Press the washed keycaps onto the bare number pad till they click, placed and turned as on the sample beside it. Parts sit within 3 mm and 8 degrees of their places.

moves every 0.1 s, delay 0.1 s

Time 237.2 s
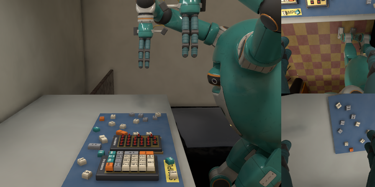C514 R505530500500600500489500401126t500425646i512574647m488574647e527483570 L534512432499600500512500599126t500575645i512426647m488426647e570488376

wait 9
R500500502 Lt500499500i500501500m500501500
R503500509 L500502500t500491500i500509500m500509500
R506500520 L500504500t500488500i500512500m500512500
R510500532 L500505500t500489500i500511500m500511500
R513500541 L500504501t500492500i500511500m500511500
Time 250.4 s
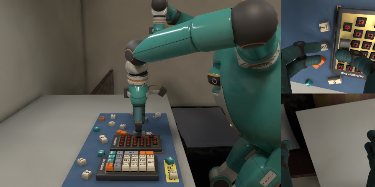C514 R521530551500600500489500401126t500425646i512574647m488574647e547484619 L498570436500598522499522402021t500520630i512482631m488482631e555496378

L500502507512500500500
L500508501
L500512499
L501517499
L501516499
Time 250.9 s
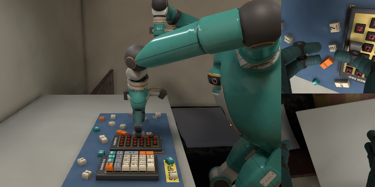C514 R522530551500600500489500401126t500425646i512574647m488574647e547484619 L498571438499594534499534406018t500517627i512482631m488482631e557496377

L501515501t500504503
Lt500505505
Lt500507506
L501512502t500508506
L501502502t500508506
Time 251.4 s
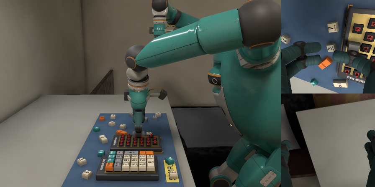C514 R522530551500600500489500401126t500425646i512574647m488574647e547485619 L498571438498595532499532405017t500516626i512482631m488482631e557496377

L500492502502503499500t500509506
L494490503491511501500
L486493506479522505500t500501500e466501517
L476502510477534506500t500497498e454505525
L470508511481543505500t500496497e455508528
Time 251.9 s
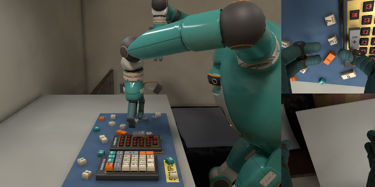C514 R521530551500600500489500401126t500425646i512574647m488574647e547484619 L494568440500599514475513404025t500524632i512482631m488482631e550497381

L475515508489539502500t500497498
L483517505496528501500
L491511502500515501500
hold
hold
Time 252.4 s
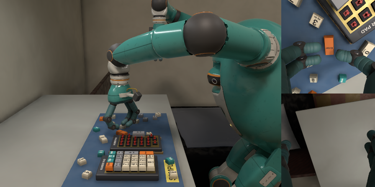C514 R521530551500600500489500401126t500425646i512574647m488574647e547484619 L484575443500600500430500428021t500520629i512482631m488482631e535501390

hold
L500506499
L500512499500499500500
L500512499
L500507500t500496500i500504500m500504500
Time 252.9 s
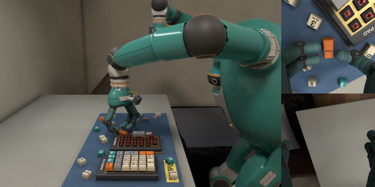C514 R521530551500600500489500401126t500425646i512574647m488574647e547484619 L484578442500600500431500428021t500520629i512482631m488482631e535502390

L500504500t500495500i500505500m500505500
Li500505500m500505500
Lt500496500i500505500m500505500
Lt500499500i500505500m500505500
Lt500501499i500501499m500501499
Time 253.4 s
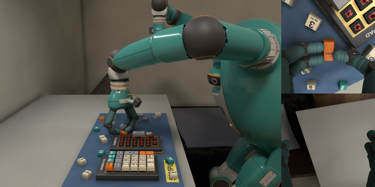C514 R521530551500600500489500401126t500425646i512574647m488574647e547484619 L484579442499600500431499428012t500516630i512486631m488487631e535503390

Lt500498498i500502498m500502498
Lt500497497
L500499500t500496498i500503499m500502499
L500494500m500503499
L502488499500498500500
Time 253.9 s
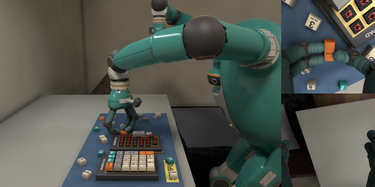C514 R521530551500600500489500401126t500425646i512574647m488574647e547484619 L484579442500600500431499428012t500516629i512487631m488487630e535503390

L511483494500490500500
L523479487500479500500
L538476478500466500500
L547478472500457500500
L542491475500462500500
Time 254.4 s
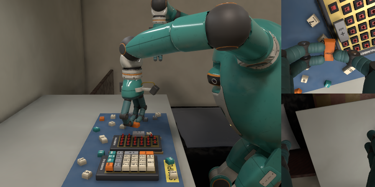C514 R521530551500600500489500401126t500425646i512574647m488574647e547484619 L497568435499600500464499407012t500516629i512487631m488488631e545498384

L530505482500472499500
L515508491500485499500
hold
hold
hold
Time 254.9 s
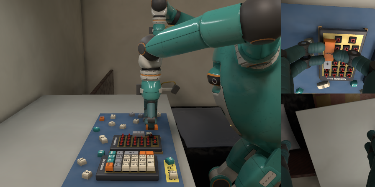C514 R521530551500600500489500401126t500425646i512574647m488574647e547484619 L508569428500600499498499400012t500516629i512487631m488488631e559494377

L499504501
L499508501t500497499i500502499
L499508501m500502499
L500507500t500498499
L500507500
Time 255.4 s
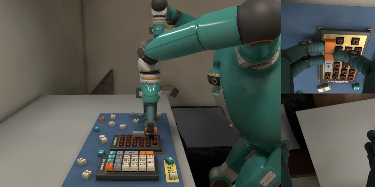C514 R521530551500600500489500401126t500425646i512574647m488574647e547484619 L507572429500600499498499400012t500516630i512487631m488488631e558495377

L500507500i500501499
Lt500499500i500501500m500501500
Lt500501500i500499500m500499500
Lt500502500i500498500m500497500
Lt500504500i500496500m500496500
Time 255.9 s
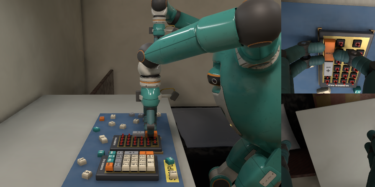C514 R521530551500600500489500401126t500425646i512574647m488574647e547484619 L507574429500600499498499400013t500517630i512487631m488487631e557496377

Lt500504500i500496500m500496500
Lt500502500i500496500m500496500
hold
L500499501501500500500t500499500
L500496502504500500500
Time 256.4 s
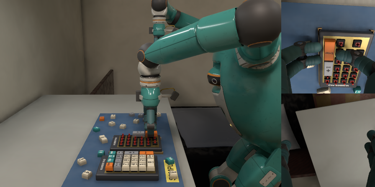C514 R521530551500600500489500401126t500425646i512574647m488574647e547484619 L507574429500600500498500400021t500520630i512482631m488482631e557496377

L500492504508500500500
L501491513513500500500
L502494521517500500500
L502496520519500499500
L501497514519500499500
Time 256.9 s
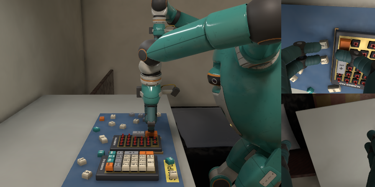C514 R521530551500600500489500401126t500425646i512574647m488574647e547484619 L508570436500598522498522402021t500520630i512482631m488481631e561494376

L501502507512500500500
L500508501
L500512499
L500517498
L501517499t500503502
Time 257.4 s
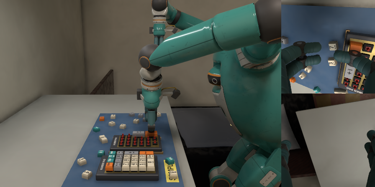C514 R522530551500600500489500401126t500425646i512574647m488574647e547484619 L508571438499594534498534406018t500516627i512482631m488481631e564494375

Lt500505504
Lt500507506
Lt500508507
L501511502t500509507
L500501502t500510507
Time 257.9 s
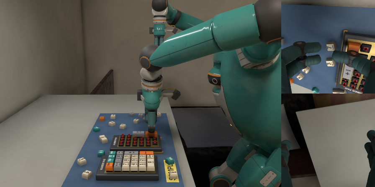C514 R522530551500600500489500401126t500425646i512574647m488574647e547484619 L508572438499595532498532405016t500515626i512482631m488481631e564494375

L498490501503500498500t500514507i500497500m500498500
L488488498495497498500t500521505i500490500m500491500
L476491497485492498500t500511500i500491500m500491500e471503510
L461496495478487498500t500502498e453505520
L448499492476483499500t500495497
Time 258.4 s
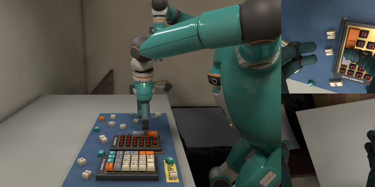C514 R522530551500600500489500401126t500425646i512574647m488574647e547484619 L501567437500598519507519402043t500534633i512474631m488474631e558495377

L443507490484481499500t500495497
L445513490493481500500
L457517490498485501500t500499499
L470516492500489501500
L484511496500494501500
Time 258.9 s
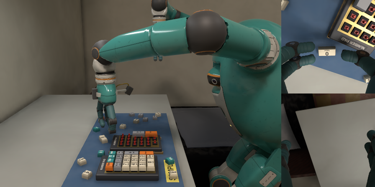C514 R521530551500600500489500401126t500425646i512574647m488574647e547485619 L474573432500600500538500407040t500529629i512472631m488472631e535500390

L495504499
hold
L500500500
L500502500
L500507499500499500500
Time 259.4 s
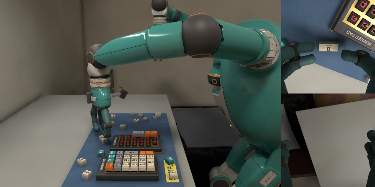C514 R521530551500600500489500401126t500425646i512574647m488574647e547485619 L471574431500600500541500409040t500529629i512472631m488472631e533502392

L500512499500498500500
L500512499
L500508500
L500504500
hold
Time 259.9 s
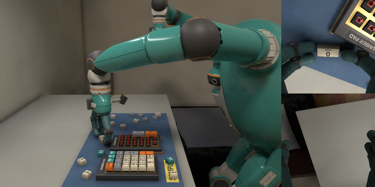C514 R521530551500600500489500401126t500425646i512574647m488574647e547485619 L471579431500600500542500409040t500529629i512472631m488472631e532504392

hold
Lt500496500i500505500m500504500
Lt500495500m500505500
Li500505500m500505500
Lt500497500i500505500m500505500
Lt500503500i500501500m500505500
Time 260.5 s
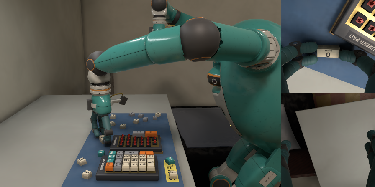C514 R521530551500600500489500401126t500425646i512574647m488574647e547485619 L471579431500600500542500409031t500525630i512476631m488476631e532504392

Lt500502500m500501500
Lt500499499i500502499m500501499
Lt500496498i500503498m500501498
L500499500t500498499i500502499m500501499
L500494500t500497499i500503499m500503499
L501488500
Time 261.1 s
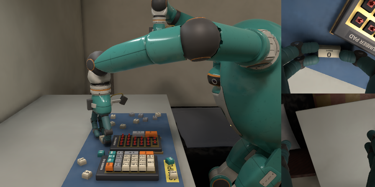C514 R521530551500600500489500401126t500425646i512574647m488574647e547485619 L471579431500600500542500409030t500526629i512478630m488478630e532504392

L509483497500503500500
L519480493500506500500
L531478489500510500500
L540478486500514499500
L545485484500515499500m500503499
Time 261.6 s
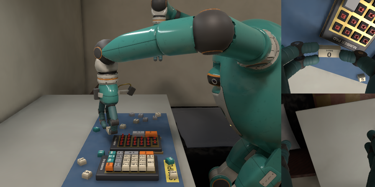C514 R521530551500600500489500401126t500425646i512574647m488574647e547485619 L479570428499600499534500406030t500526629i512479630m488479631e540499387

L546495483501515499500t500496499m500504499
L546502483501515499500i500504499
L543505485500515499500
L533506489500512500500
L524507491500508500500
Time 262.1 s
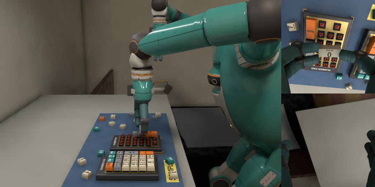C514 R521530551500600500489500401126t500425646i512574647m488574647e547485619 L504567419499600500506500400030t500526630i512479631m488479631e562493376

L513505495500504499500
hold
hold
hold
L499503501
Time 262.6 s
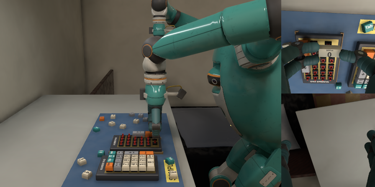C514 R521530551500600500489500401126t500425646i512574647m488574647e547485619 L510569417500600500498500400030t500526630i512479631m488479631e569492374

L498507502i500502499m500503499
L499508501t500497498
L500507500m500502499
L500506500t500497499
L500505500t500498499
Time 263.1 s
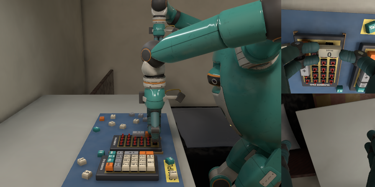C514 R521530551500600500489500401126t500425646i512574647m488574647e547485619 L510572417500600500498500400030t500526629i512479631m488479631e567493375

Lt500499500i500501500m500501500
L500500500500501500500t500501500i500499500m500499500
Lt500502500i500498500m500498500
Lt500504500i500496500m500496500
Lt500505500i500494500m500494500
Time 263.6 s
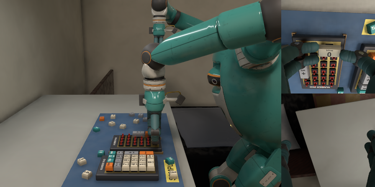C514 R521530551500600500489500401126t500425646i512574647m488574647e547485619 L510573417500600499497499400032t500527629i512478631m488478631e567493375

Lt500502500
hold
L500500501501500500500t500499500
L500496502504500500500t500499500
L500492505508500500500
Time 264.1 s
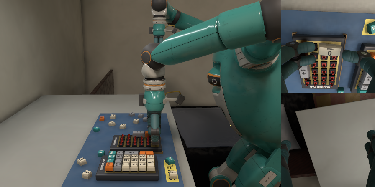C514 R521530551500600500489500401126t500425646i512574647m488574647e547485619 L510573417500600500497500400041t500530629i512472631m488472631e567493375

L500492516513500500500
L501493526517499499500
L501494525519500499500
L500496517518500500500
L500502508512500500500
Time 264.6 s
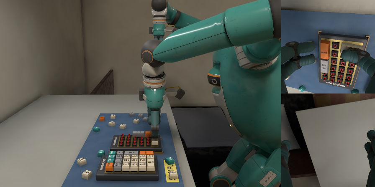C514 R521530551500600500489500401126t500425646i512574647m488574647e547485619 L510569427501597525497525403040t500529629i512472631m488472631e570492374

L500508501
L501512499
L501517499
L501516499
L501515500t500503504
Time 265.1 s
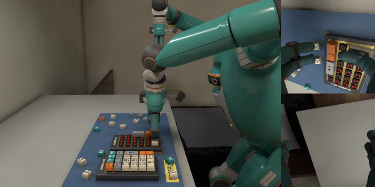C514 R522530551500600500489500401126t500425646i512574647m488574647e547485619 L510570429499594533497533406037t500526627i512472631m488472631e571492374

Lt500505505
Lt500506505
L501512501t500508505
L501502501
L499493503t500499504i500504500m500505500
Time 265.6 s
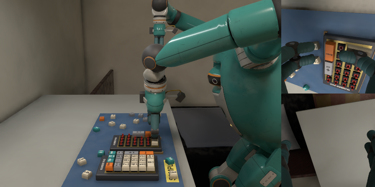C514 R522530551500600500489500401126t500425646i512574647m488574647e547485619 L510571428499595531498531405036t500525628i512472631m488472631e571492374

L492491509499500499500t500495501i500505500
L483493519492499500500t500493499i500505500m500505500
L471495532485499500500t500496498i500505500m500505500e447507516
L461497541481499500500i500505500m500505500e428508530
L455498546481498501500t500499499i500504500e423507544
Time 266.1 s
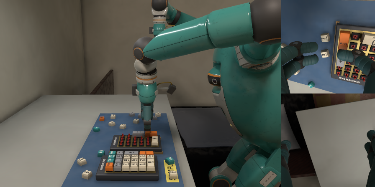C514 R522530551500600500489500401126t500425646i512574647m488574647e547484619 L503567436501598521499521402027t500522630i512478631m488478631e558494377

L456502547485498501500t500498500
L456504547492498501500t500500499i500502499m500502499
L456508547t500498500i500501500m500500499
L457512545500499501500t500499499i500502499m500501499
L460514541500499501500t500499500i500500501m500499500
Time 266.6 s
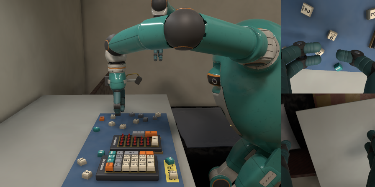C514 R521530551500600500489500401126t500425646i512574647m488574647e547484619 L479569461500600499502499400022t500521629i512482630m488482630e524500404

L468514532500499501500i500499500
L477512523
L488507512
hold
hold
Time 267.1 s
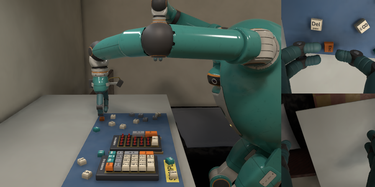C514 R521530551500600500489500401126t500425646i512574647m488574647e547484619 L463574477500600499504499400021t500520629i512481630m488481630e513506423

hold
L500504498500499500500
L500508497500498500500
L500509498500498500500
L500507499
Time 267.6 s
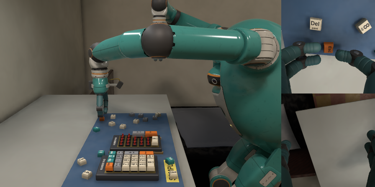C514 R521530551500600500489500401126t500425646i512574647m488574647e547485619 L463576476500600499505499400021t500520629i512481630m488481630e513507422

L500506500
L500505500t500496500i500504500m500504500
L500504500t500495500i500505500
Lm500504500
Lt500497500i500505500m500504500
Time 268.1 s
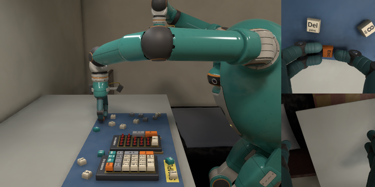C514 R521530551500600500489500401126t500425646i512574647m488574647e547485619 L463579476500600499506499400016t500517629i512484630m488484630e513508422

Lt500497500i500505500m500504500
Lt500502500i500499500m500505500
Lt500500499i500501499m500500499
Lt500497498i500502498m500501499
L500499500
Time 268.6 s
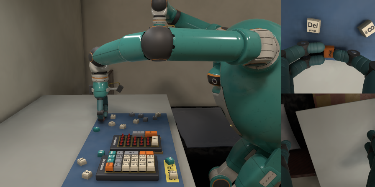C514 R521530551500600500489500401126t500425646i512574647m488574647e547485619 L463579476500600499506499400012t500516629i512487631m488487631e513508422

L500494500i500503499m500502499
L501488498500501500500
L504483489500509500500
L509480477501518500500m500503499e511484478
L514478462501529499500e518485466
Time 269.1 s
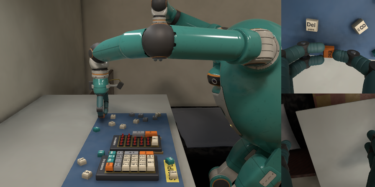C514 R521530551500600500489500401126t500425646i512574647m488574647e547485619 L464575474499600499500499400012t500515629i512487631m488487630e514506420

L518479451500537499500e526488457
L522487444500543499500e531490455
L522493442500545499500e535492457
L522498440500546499500
L522500441500546499500
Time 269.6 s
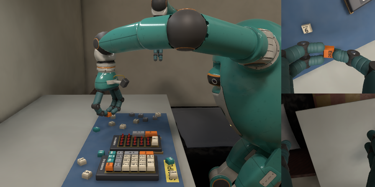C514 R521530551500600500489500401126t500425646i512574647m488574647e547484619 L474566447499600500436500424012t500515629i512487631m488487631e529499397

L522504444500544499500
L520505448500542499500
L516506458499534499500
L511506470499524500500
L505504485500513500500
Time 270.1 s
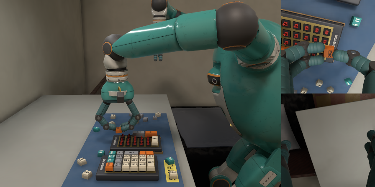C514 R521530551500600500489500401126t500425646i512574647m488574647e547484619 L485568418500600500400500491012t500515629i512487631m488487631e549497381

L502501495
L500500500
hold
hold
hold
L499504500
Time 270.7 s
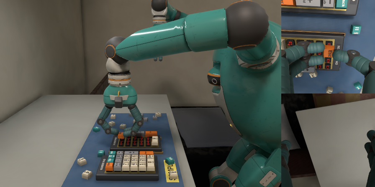C514 R521530551500600500489500401126t500425646i512574647m488574647e547484619 L487569414500600500400500502011t500515629i512487631m488487631e551497380

L499507500500499500500m500502499
L500508500
L500507500t500498500
L500507501
L500506501t500499499i500502499m500501499
